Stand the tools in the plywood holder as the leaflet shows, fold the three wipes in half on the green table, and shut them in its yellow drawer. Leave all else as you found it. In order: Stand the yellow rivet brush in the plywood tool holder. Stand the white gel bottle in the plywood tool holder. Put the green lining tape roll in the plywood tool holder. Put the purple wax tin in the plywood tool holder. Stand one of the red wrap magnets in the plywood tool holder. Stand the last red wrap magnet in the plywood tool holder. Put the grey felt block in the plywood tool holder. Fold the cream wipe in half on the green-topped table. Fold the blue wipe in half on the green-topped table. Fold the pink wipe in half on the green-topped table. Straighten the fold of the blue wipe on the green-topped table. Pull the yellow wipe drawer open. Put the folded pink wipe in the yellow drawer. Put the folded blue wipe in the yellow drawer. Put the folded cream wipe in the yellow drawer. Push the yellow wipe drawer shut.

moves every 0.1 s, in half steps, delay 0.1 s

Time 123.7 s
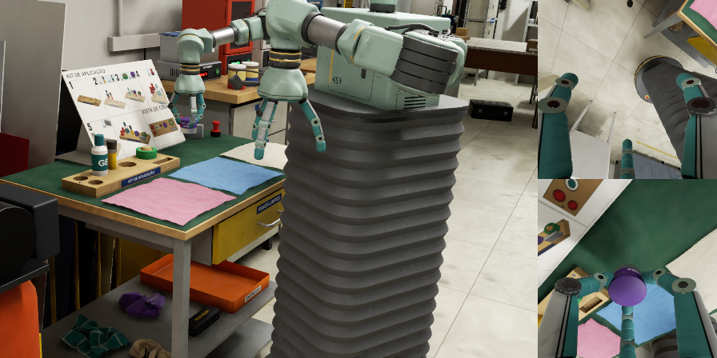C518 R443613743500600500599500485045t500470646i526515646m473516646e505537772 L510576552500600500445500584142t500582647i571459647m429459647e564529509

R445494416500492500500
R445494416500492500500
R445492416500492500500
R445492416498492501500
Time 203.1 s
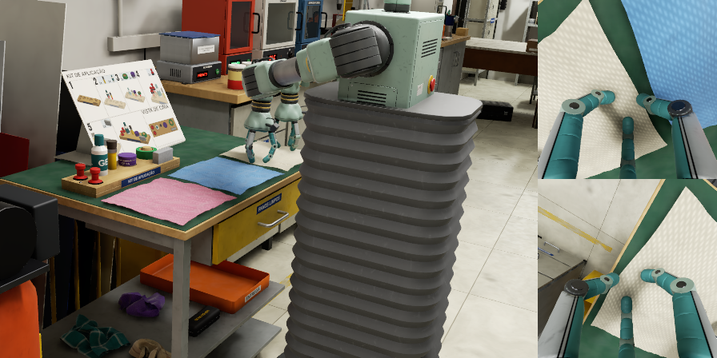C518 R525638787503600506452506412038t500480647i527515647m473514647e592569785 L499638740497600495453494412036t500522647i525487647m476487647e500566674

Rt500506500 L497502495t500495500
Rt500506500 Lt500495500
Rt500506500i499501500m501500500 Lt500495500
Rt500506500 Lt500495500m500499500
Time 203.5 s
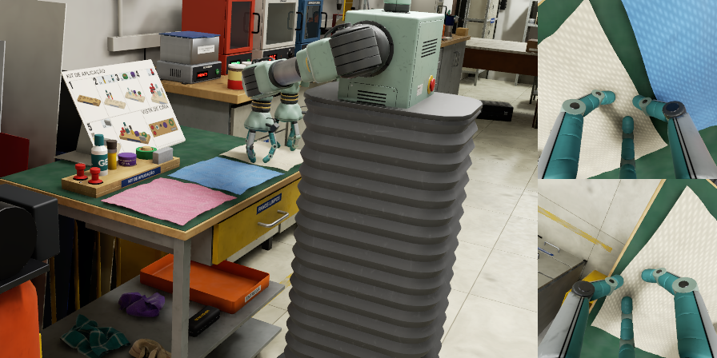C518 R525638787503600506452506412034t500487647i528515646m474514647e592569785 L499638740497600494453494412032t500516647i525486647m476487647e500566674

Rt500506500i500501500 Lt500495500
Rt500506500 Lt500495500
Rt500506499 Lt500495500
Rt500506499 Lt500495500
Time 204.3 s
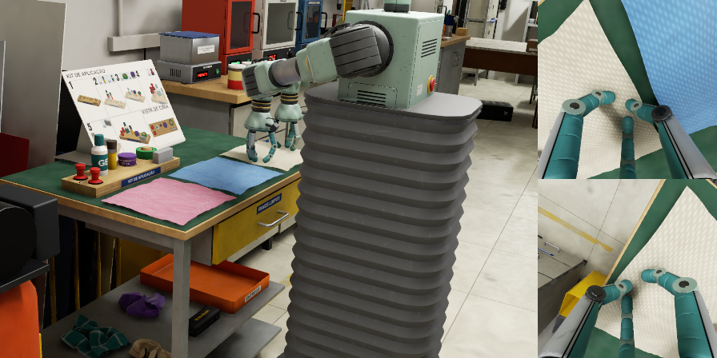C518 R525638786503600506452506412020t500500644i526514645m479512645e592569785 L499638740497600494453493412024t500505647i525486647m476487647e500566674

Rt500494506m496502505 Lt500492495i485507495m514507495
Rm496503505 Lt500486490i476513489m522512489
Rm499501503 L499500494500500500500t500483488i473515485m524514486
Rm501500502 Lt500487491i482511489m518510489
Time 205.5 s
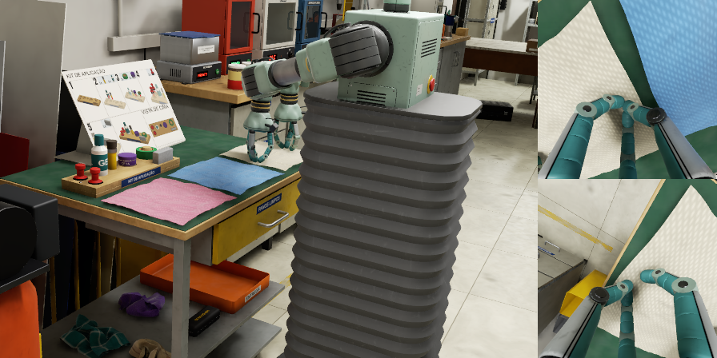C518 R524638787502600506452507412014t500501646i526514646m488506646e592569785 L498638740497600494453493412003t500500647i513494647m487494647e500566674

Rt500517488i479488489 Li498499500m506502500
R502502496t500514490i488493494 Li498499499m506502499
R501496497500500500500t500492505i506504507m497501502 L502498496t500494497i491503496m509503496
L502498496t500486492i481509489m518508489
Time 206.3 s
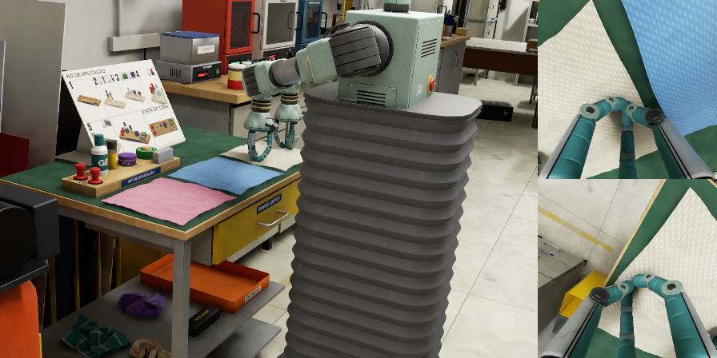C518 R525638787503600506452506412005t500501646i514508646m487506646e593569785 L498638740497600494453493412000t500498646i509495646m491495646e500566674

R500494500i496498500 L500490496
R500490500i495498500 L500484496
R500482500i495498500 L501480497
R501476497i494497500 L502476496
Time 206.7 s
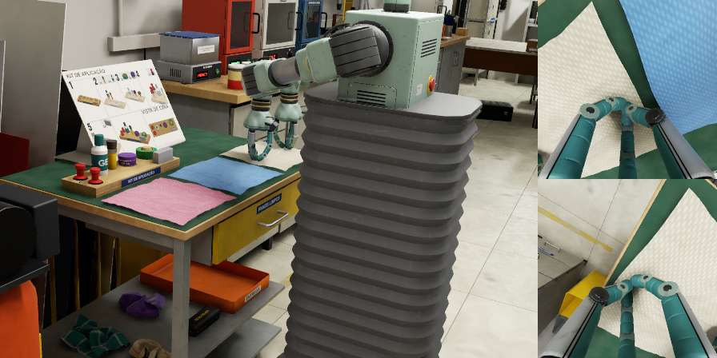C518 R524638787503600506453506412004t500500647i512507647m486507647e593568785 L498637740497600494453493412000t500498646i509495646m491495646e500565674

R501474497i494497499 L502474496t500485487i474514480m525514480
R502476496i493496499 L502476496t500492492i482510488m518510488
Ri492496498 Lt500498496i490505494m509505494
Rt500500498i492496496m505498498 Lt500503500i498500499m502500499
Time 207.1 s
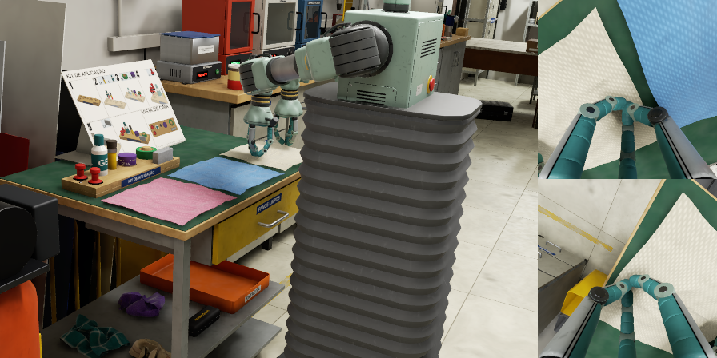C518 R525634787503600506452507412003t500499647i510505649m487508647e593566786 L498633740497600494453493412000t500501645i509496646m491496646e498563673

Ri492496495m505497498 Lm502499499
hold
Ri493498496 Lt500500499
R501496497
R501496497500498500500t500495500i498501498m498502500 L501496495500502500500t500506501i502496500m498496500
R501494497500494500500t500474504i516512502m482510503 L501494495502506499500t500527505i518487503m482487503
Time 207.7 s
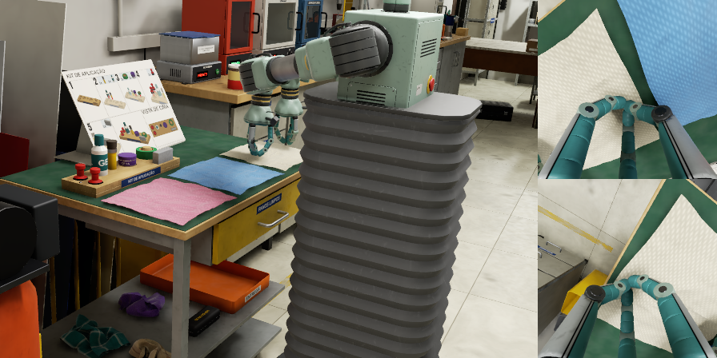C518 R525634787503600506452506412001t500497646i510504648m489506646e593566786 L498633740497600494453493412001t500503645i511496646m489496646e498563673

R500494496500488500500t500458502i532521501m469518502 L502494496502512499500t500543503i535478502m468479502
R501492495500482500500t500454499i538523499m466520500 L501492497502518499500t500541500i536479500m464479500
R500492493500476500500i527516498 L502492499500524500500t500528497
R501490495500472500500 L503490498500528500500t500515498m487493498
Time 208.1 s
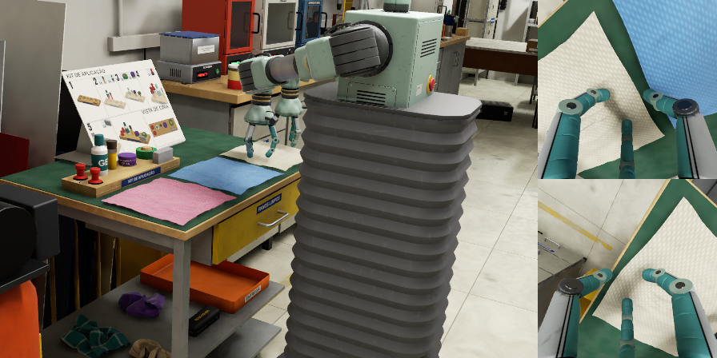C518 R525633786502600506459506409077t500453648i540524649m460523648e593566786 L499633740497600495447494416079t500546648i542475649m459475648e497562673

R500490493498466501500i505502498 L505490497502534499500i504498499
R502488492497462499500t500499500i501500499m498501500 L505490497501538497500
R501488490497460499500 L505490497501540497500m500501500
R501488490499460498500 L505490497501540497500i499501500
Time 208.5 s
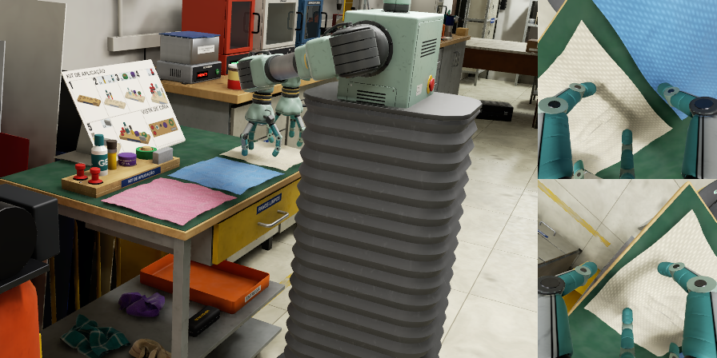C518 R525632786501600505478505403095t500444646i548528646m452528646e594564786 L499632740497600496431495428097t500556647i549471647m451471647e496561673

R502490492500460500500 L506488499501542497500m501501500
R502490492500458500500 L506490499502542499500
R503490489497458499500 L506490499502542499500
R503490489497458499500 L509492499502540499500
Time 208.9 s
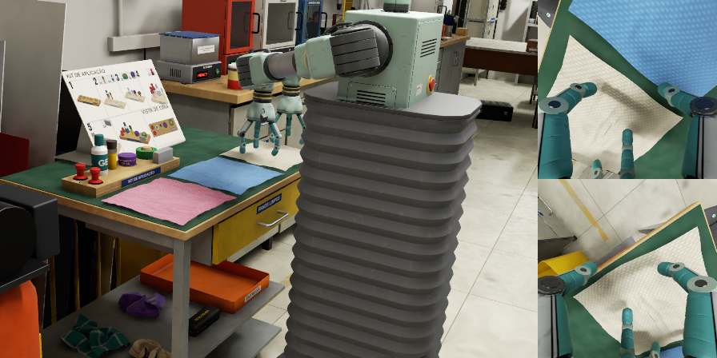C518 R525631785501600505498505400095t500444646i548528646m452528647e594563787 L500631741497600497417496444096t500556647i549472647m451472647e495560673

R500490488497460499500 L507492500501540497500
R502492487500460500500 L509496499499542498500
R502496487500460500500 L509498499499542498500
R503498489497458499500 L508502498502542499500
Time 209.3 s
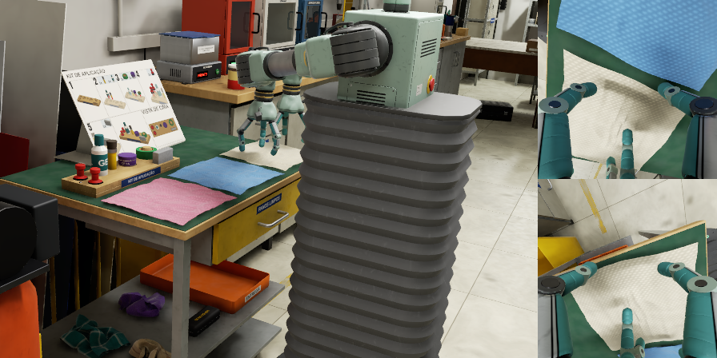C518 R525630783500600504522504402095t500444646i548528646m452528647e594561787 L501630741498600498406497465096t500556647i548472647m451472647e495558673

R501500490497458499500 L506504499502540499500
R501500490497458499500 L505504497501540497500
R501502490500460500500 L503504498501540497500
R501504490500460500500 L503504498501542497500
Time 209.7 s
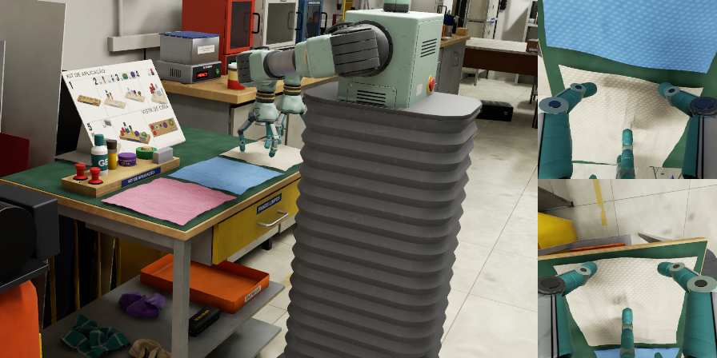C518 R525631782500600502547502412095t500444646i548528646m452528647e594560788 L502631741498600498400498491096t500556647i548472647m451472647e495558673

R501506490499460498500 L503506498502542499500
R502506492497458499500 L503506498502542499500
R502506492497458499500 L503506498502540499500
R501506495498458501500 L502506496501540497500
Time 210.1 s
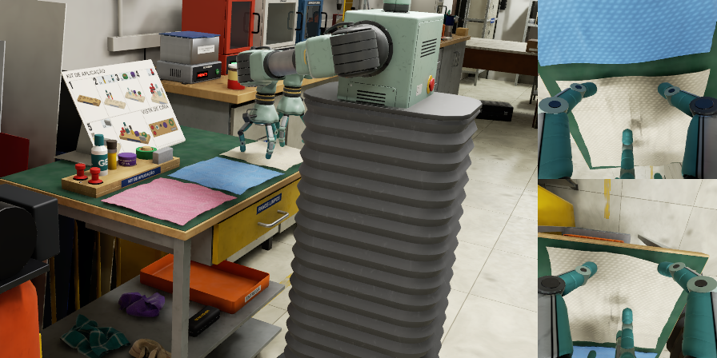C518 R525632781500600502564502424095t500444646i548528646m452528647e594560788 L502632742499600499401499512096t500556647i548472647m451472647e495558673

R501506495498460501500 L502506496501540497500
R502506496499460498500 L502506496501542497500
R501506497499464498500 L502506496502536499500
R500508496500472500500 L502506496500528500500
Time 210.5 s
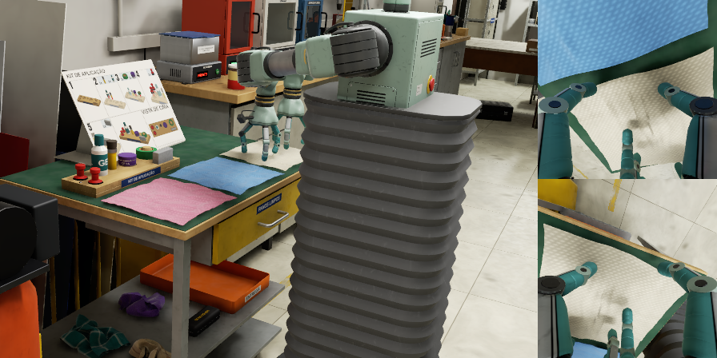C518 R525634780500600500582500443095t500444646i548528646m452528647e594560788 L503634742500600500408500538096t500556647i548472647m451472647e495558673

R500508496500482500500 L501506497500518500500
R502508496 L501506497
R501506497 L502504496
R501504497 L502504496
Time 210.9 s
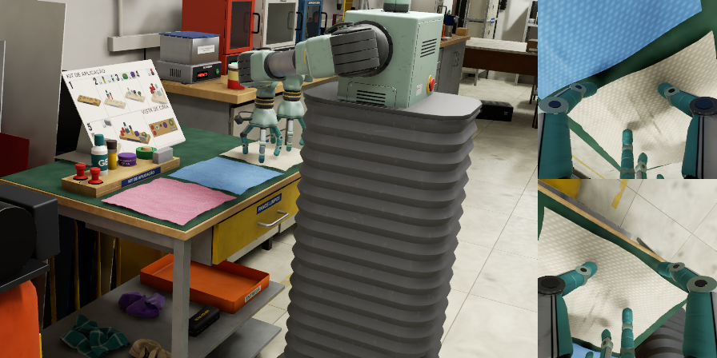C518 R525635780500600500588500452095t500444646i548528646m452528647e593560788 L503635742500600500412500547096t500556647i548472647m451472647e496559673

R501502497
R501500497 L500502496
hold
R501498497
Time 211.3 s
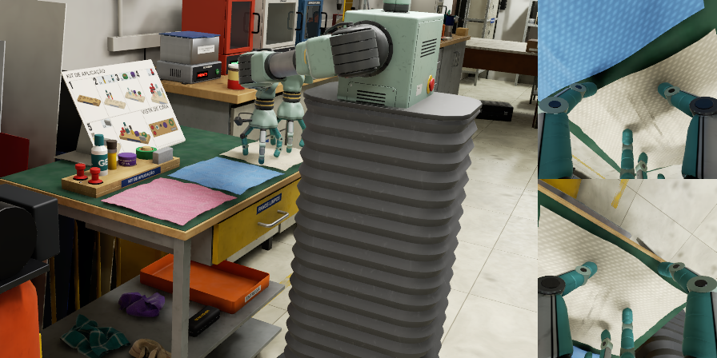C518 R525636780500600500588500452095t500444646i548528646m452528647e593560787 L503636742500600500412500548096t500556647i548472647m451472647e496559673

hold
L502496496
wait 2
R501498497 L501498497
R501502497 L501504497
R501508497 L502508496
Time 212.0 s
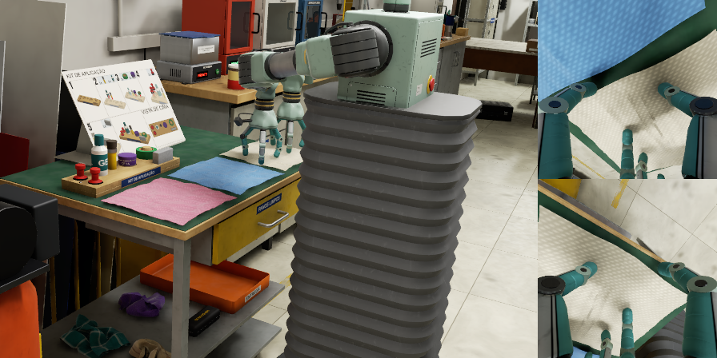C518 R525637780500600500588500452095t500444646i548528646m452528647e593561787 L503637742500600500412500548096t500556647i548472647m451472647e496560673

R501512497 L502512496
R501512497 L502512496
R501510497 L501510497
R502508499 L501508497
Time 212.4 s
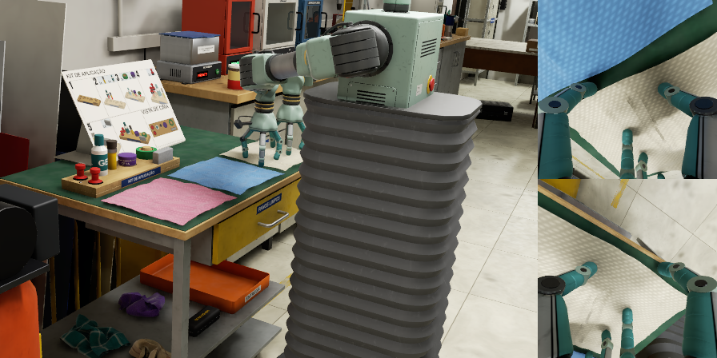C518 R525639780500600500588500452095t500444646i548528646m452528646e593562787 L503639742501600500412501548095t500556647i548472647m452472647e497561674

R502508499 Lt500499500i499501500m502501500
L500506496t500495500i494503500m507504500
R502506499 L500504496t500492500i490506500m511506500
R502504499 Li490505500m510506500
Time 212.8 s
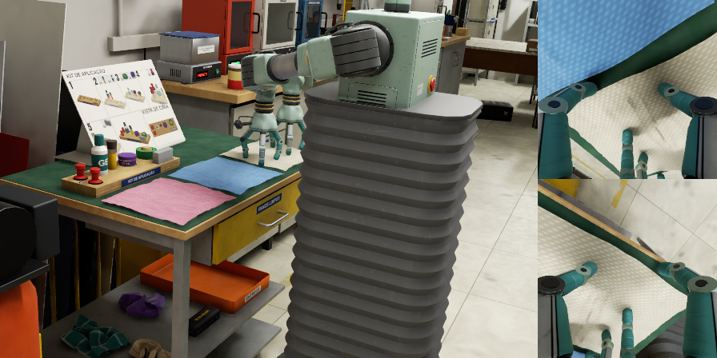C518 R525639780500600500588500452095t500445646i548528646m452528646e593562787 L503639742501600500412501548094t500555647i548473647m452473646e498561674

Ri501500501 Li492504500m509504500
Lm507504500
Rm500499501 Li497502500m506503500
Li498501500m505503500
Lt500498500
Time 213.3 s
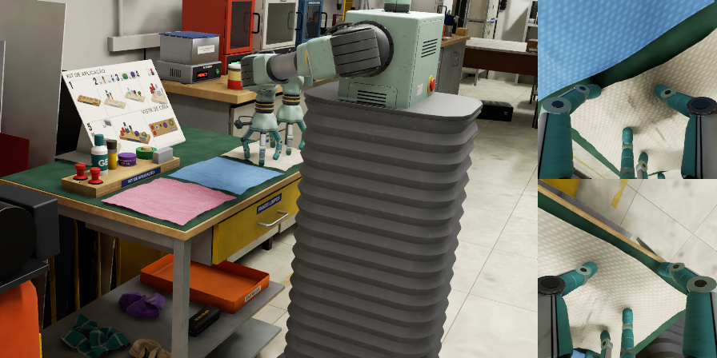C518 R525639780500600500588500452095t500445647i548528647m452528646e592562787 L503639742501600500412501548085t500550647i543475647m455474647e498561674

Ri500499500m501498501 Lt500499500i499500500m504502500
Rt500509500i492495500m508495500 Lt500491499i489506499m514508499
Rt500512500i490494500m510494500 Lt500480496i476514494m527515494
Rt500511500 Lt500470492i464521487m539522486
R502504499t500511500i490494500m499500500 Lt500470491i467519485m539522484
Rt500512500i490494500 Lt500475492i475514488m526515487
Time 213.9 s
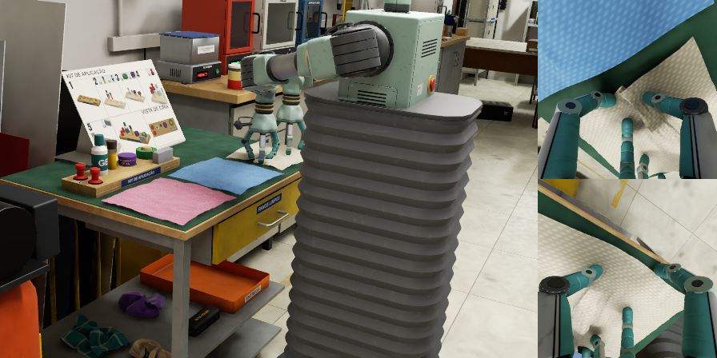C518 R525639780500600500588500452082t500454647i542524647m454527646e592562787 L503640742501600500412501548017t500522640i513494637m488493637e498562674

R503502498t500512500i490494500m498500500 L503500498t500487498i489506498m511507498
R505504497500500500500t500499500i490494500 L503502498t500498503i498499504m502500504
Rt500507498i492495498m510493500 L502504496t500504505i500497505m500497505
R504504495t500519494i479488492m526484495 L501504497t500502505i499498504m501498504
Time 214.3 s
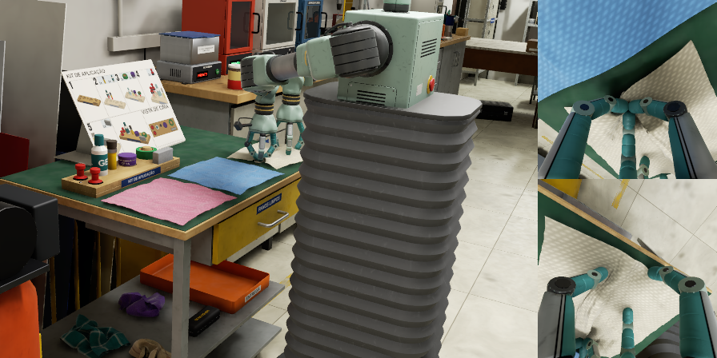C518 R525639780500600500588500453073t500460647i534519647m453527646e593562787 L503640742500600500412500548003t500511640i509497640m492497639e498562674

Rt500530489i468482485m539478488 L500506496i499498503m501499503
Rt500528489i470483484m540477485 Lt500495501i491504497m509504497
R500502500t500519493i479488490m525486489 Lt500486495i480511488m521511488
R502502499t500507501i495497502m505497501 L501506495t500491498i486507493m514507493
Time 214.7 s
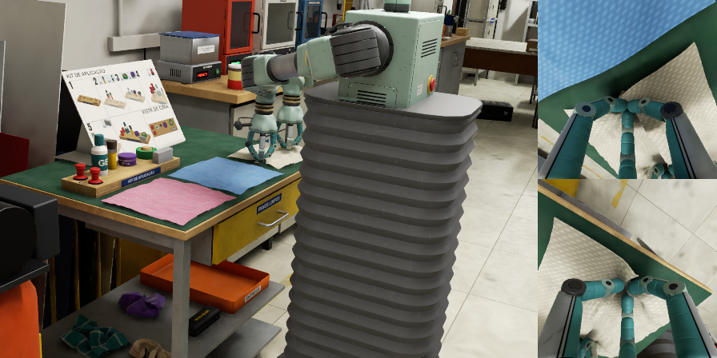C518 R525639780500600500588500452005t500488637i506504634m489506636e593562787 L503640742500600500412500548001t500508641i508496642m493496642e498562674

R501504497t500501504i501501506m496503506 Lt500497501i491504497m509504497
Rt500500503i503502505m495503505 L501504495t500501501i494501498m505502498
Rt500503502i502500505m498501503 Lt500503502i497500499m503500499
Rt500503503i502500505m499501503 Lt500504502i499499500m502499500
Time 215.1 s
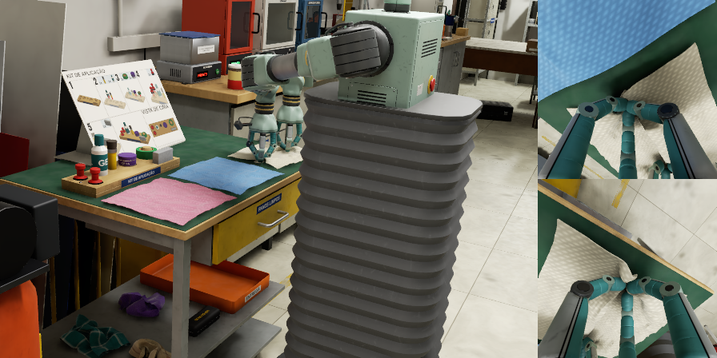C518 R525639780499600500588501452009t500489642i506505640m484509642e593562787 L503639742500600500412500548000t500507642i508497643m492498643e498562674

Rt500510499i493494499m510495497 Lt500504503i500498501m500498501
Rt500514495i488491494m515492493 L500504496t500505503i501497502
Rt500510496i492493496m509495496 Lm499498502
R507508496t500506498i496495498m504498498 Lt500506503i502497502m498497502
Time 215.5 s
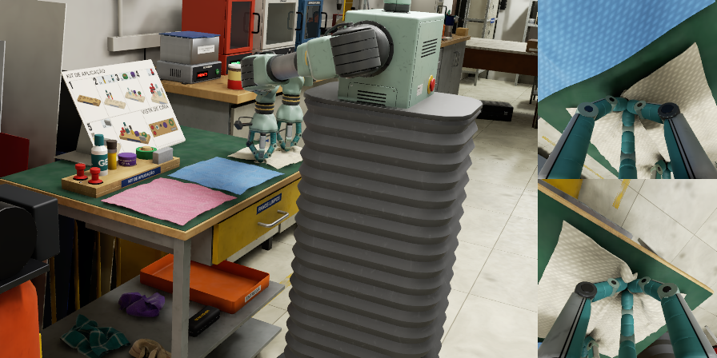C518 R524639780499600500588501453005t500491644i506506642m487508643e593562787 L503639742500600500412500548001t500507643i509497644m492497644e498561674

R507506496t500503499i499497500m501499500
Rt500502500i501498501m499500501 Li503497502
Rt500501500i502499501m498501501
Rt500500501i503499502m498502501 L500504496m497497502
Ri504500502m498502501 Lt500506503
Rm497502501
R505504497t500501500i504501502 Li503497502
Ri504501502
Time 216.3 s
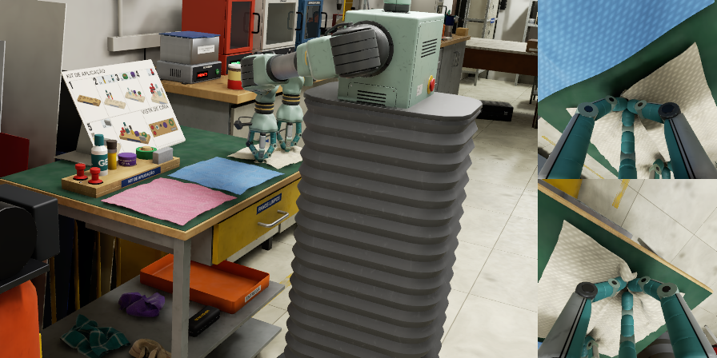C518 R524638780499600500588501453011t500490646i508506644m482510645e593562787 L503639742500600500412500548001t500508643i509497644m492497644e498561674

Rt500500501
R505506497i503500502m499501501
L500502496
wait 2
Rt500501499i498498499m502499499 Lt500504502i501498501m500499501
R505504497t500506497i492494496m509495496 Lt500499500i495502498m506502498
Rt500512494i485491491m515491492 Lt500494497i488505493m512506493
Rt500515492i482489488m518490490 Lt500490495i484508490m516508489
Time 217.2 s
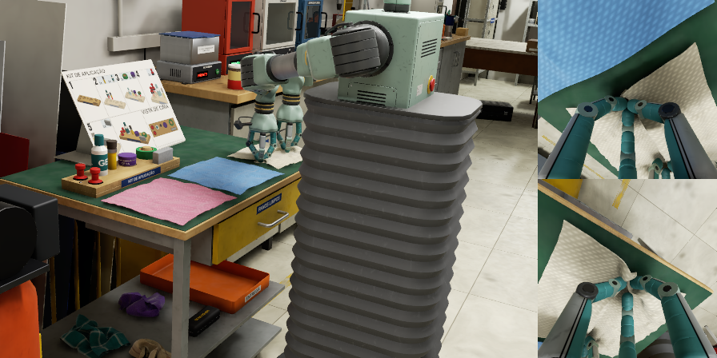C518 R524639780499600500588501453011t500490646i510507646m483510645e593562787 L503639742500600500412500548002t500508643i509496644m492497644e498561674

R505502497m513492492 L500502496
Rm510495494
Rt500513493i483487488m507498497
hold
R502504496 Lm516507490
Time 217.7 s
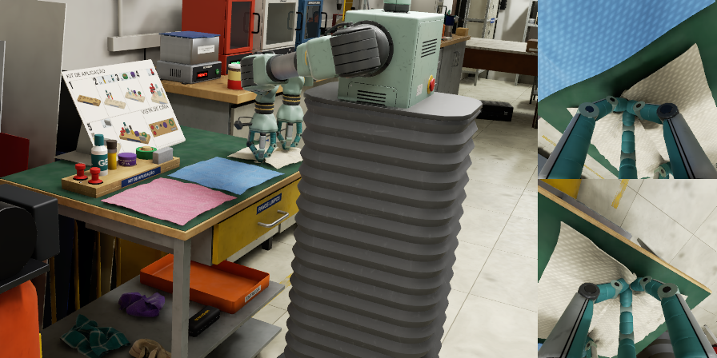C518 R525639780499600500588501452000t500494645i508508645m493502640e593562787 L503639742500600500412500548000t500506643i508498643m493498644e498561674

Ri482486488
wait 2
R502500496m507498496 L500498496
R502496496 L500494496
R502490496 L500488496
R502482496 L501480497
R501472495t500513492 L501472497
R501466495 L502466496
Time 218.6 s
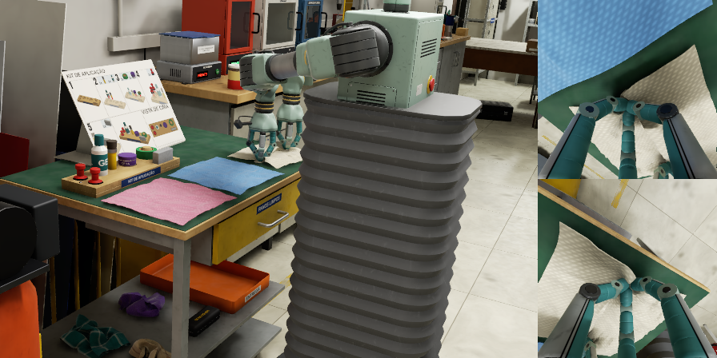C518 R525638780500600500588500452000t500494645i508508646m494502640e593561787 L503638742500600500412500548000t500506643i508498643m493498644e497561674

R502462496 L501462495
R501460497 L501460495
R502458499 L500460496
R501458497 L501460497
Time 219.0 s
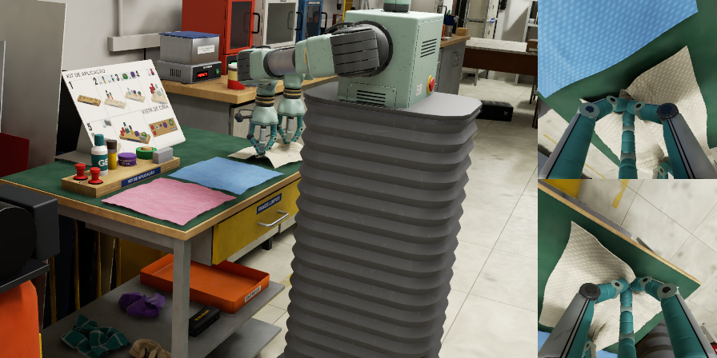C518 R525632780500600500588500452000t500494645i508508646m494502640e594558788 L503632742500600500412500547000t500506643i508498643m493498644e494556673

R501460497499500498500 L501460497
R501464497 L502462496
R501466497 L502468496
R501472497 L502472496
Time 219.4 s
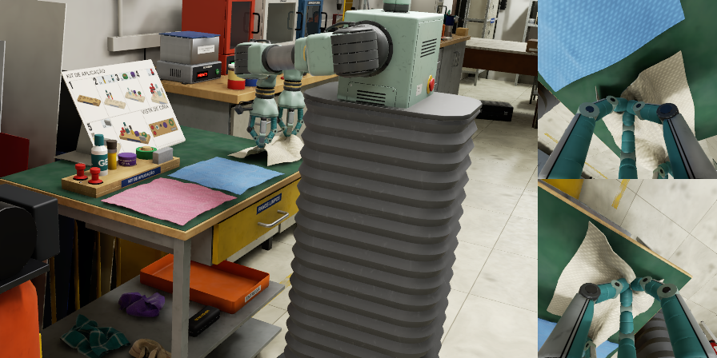C518 R525626780500600500588500452000t500494645i508508646m494502640e594556789 L503627742500600500412500548000t500506643i508498643m493498644e493553673

R501476497 L502478496
R501482497 L502482496
L501488497
hold
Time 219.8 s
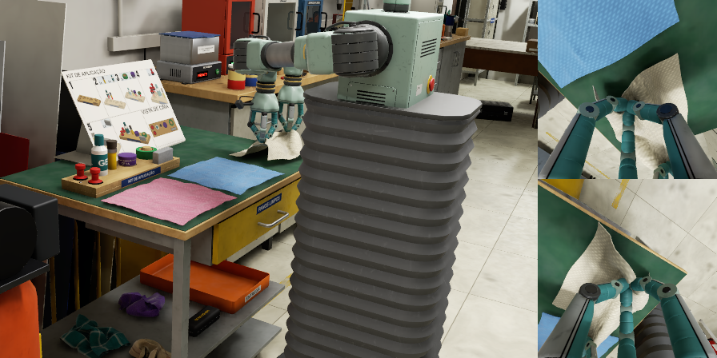C518 R525622780500600499588499452000t500494645i508508646m494502640e594554789 L503623742500600500412500548000t500506643i508498643m493498644e492550673

hold
hold
hold
hold
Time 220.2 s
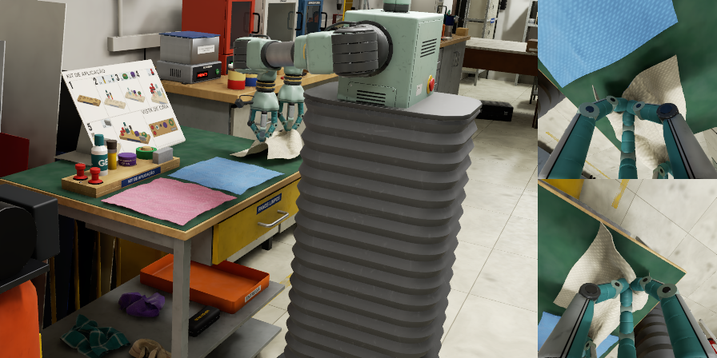C518 R525622780500600499588499452000t500494645i508508646m494502640e594554789 L503622742500600500412500548000t500506643i508498643m493498644e492550673

R501496497
hold
hold
hold
R499494498 L500494496
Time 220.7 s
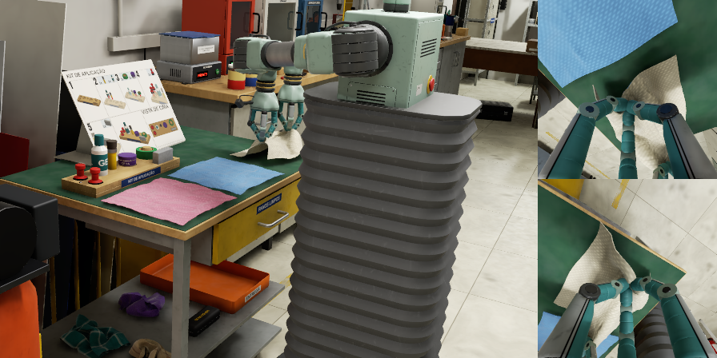C518 R525622780501600499588499452000t500494645i508508646m494502640e594554789 L503622742500600500412500548000t500506643i508498643m493498644e492550673

R498490501 L498490497
R497484502 L495484496
R496480505 L494480497
R494476506 L491474496
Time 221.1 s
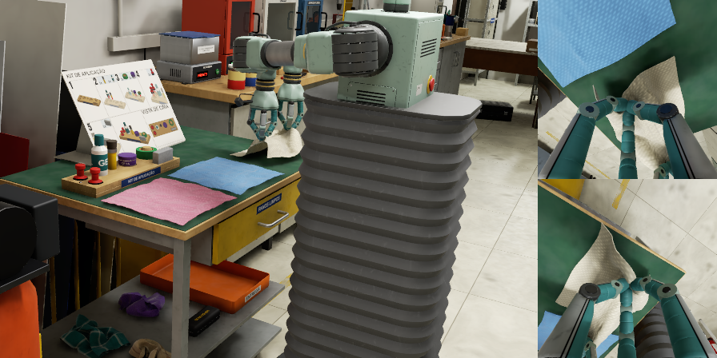C518 R525621780501600499588499452000t500494645i508508646m494502640e594553789 L502621742500600500412500548000t500506643i508498643m493498644e492549673

R492472507 L488470495
R489468509 L486466496
R488464511501500502500 L486464496
R488462511 L486464496
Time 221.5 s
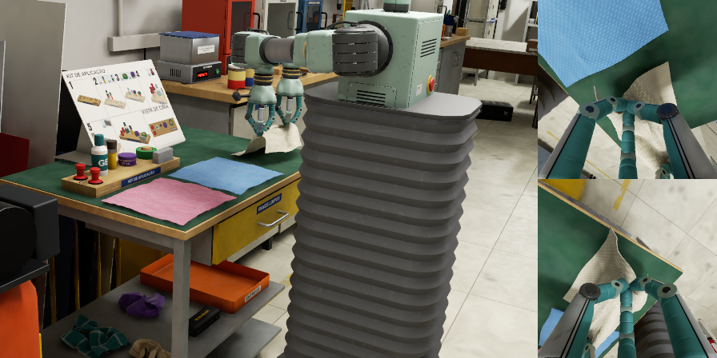C518 R523616783500600500588500452000t500494645i508508646m494502640e592551789 L500616742500600500412500548000t500506643i508498643m493498644e491546672

R490462510 L485462497
R490464510 L486464496501500502500
R490468510 L488466495
R492470509 L490470494
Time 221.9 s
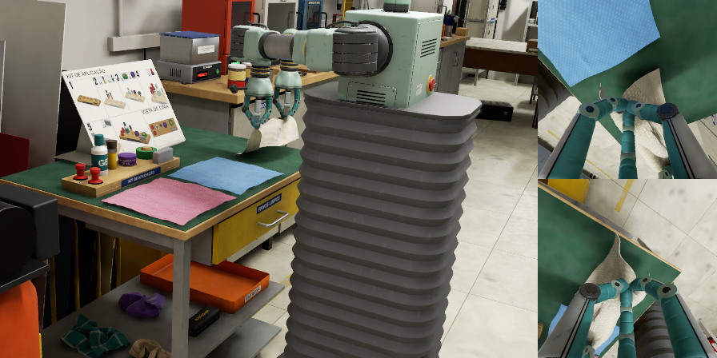C518 R521610785500600500588500452000t500494645i508508646m494502640e591549790 L497610742500600500412500548000t500506643i508498643m493498644e490542672

R492474507 L491474496
R496478505 L493480495
R498484504 L494484497i485507491
hold
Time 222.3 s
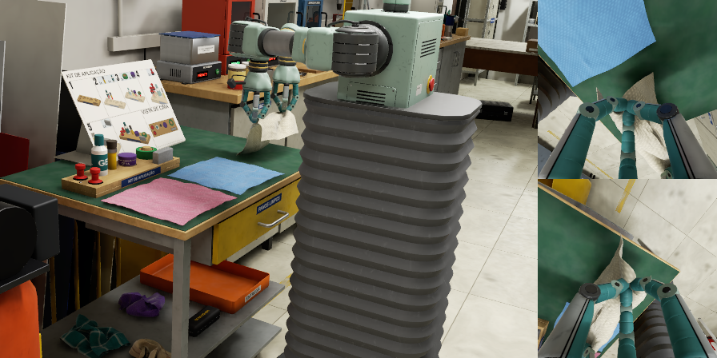C518 R520607786500600500588500453000t500494645i508508646m494502640e590547790 L496607742500600500412500548000t500506643i508498643m493498644e489540672

Lt500504504i504496503m497496503
Lt500503504
R501496497 Lt500501503
Lt500497501
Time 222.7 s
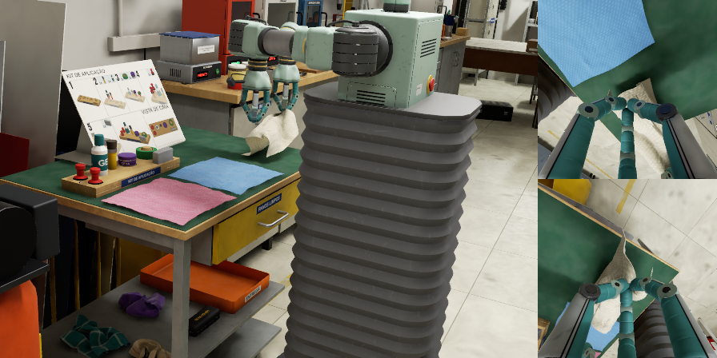C518 R519607787500600500588500452000t500494645i508508646m493502640e590547790 L495607742500600500412500548004t500509646i510495646m491495646e489539672

Lt500495500m499499500
Li501499500
Lt500495497i492504496m509505495
Lt500490493i484509491m517510490
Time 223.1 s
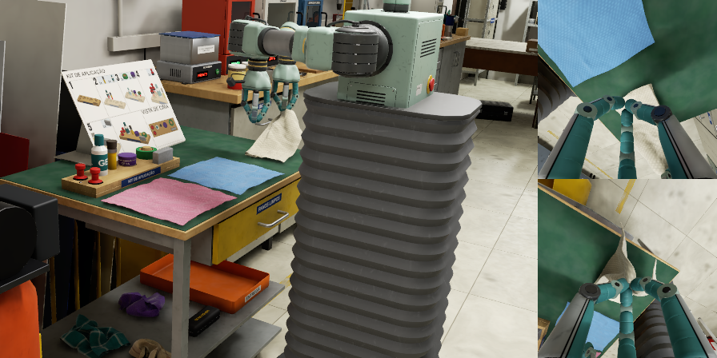C518 R519607787500600500588500452000t500494645i508508646m494502640e590547790 L495607742500600500412500548002t500504646i511494646m491494646e489539672

Lt500486491i480512487m521513486
Lt500492495i488507493m513508492
Lt500500501i502499502m499501501
Lt500501501i500500502m500501502
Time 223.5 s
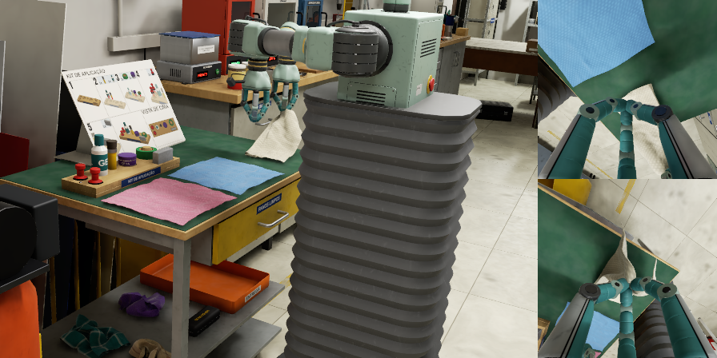C518 R519607786500600500588500452000t500494645i508508646m494502640e590547790 L495607742500600500412500548000t500504645i507496645m494495645e489539672

hold
Li497502500m503502500
Li496502500m504502500
Lt500499499i498501499m502501498
Lt500496498i495503497m506504496
